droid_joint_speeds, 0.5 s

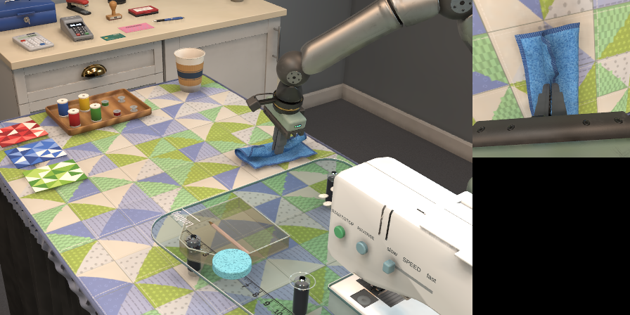R joints 30 34 -12 93 -4 47 -30, 466 -391 25, -2 -20 -98, -11 -97 21, 2. Torso joints 531. Camera 1317 648 748, -50 -71 -49, -82 57 2

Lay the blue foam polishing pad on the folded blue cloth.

[-0.09, -0.17, 0.04, 0.06, 0.04, 0.16, 0.06, 0.72, 0.000]
